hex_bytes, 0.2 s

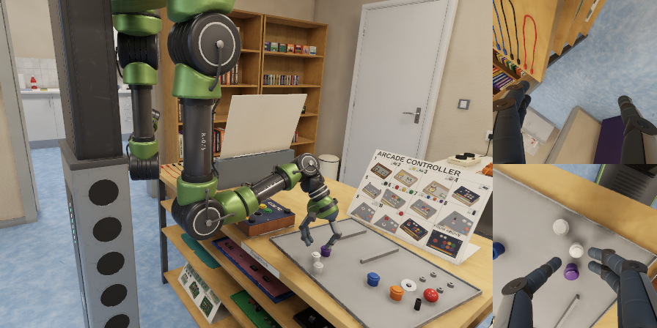R 238 494 832, 0 100 0, -86 0 51, 39, tips 0 -29 146, 12 27 146, -12 27 147. L -484 425 1406, -17 83 53, -50 39 -78, 126, tips 0 75 145, 12 -74 147, -12 -74 147. Base. Camera 1366, 1 29 96, 100 -4 0

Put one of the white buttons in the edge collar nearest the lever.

803806905800800800B15800800800800800800800800800800800800800800800000800800800800800800800800800800800800
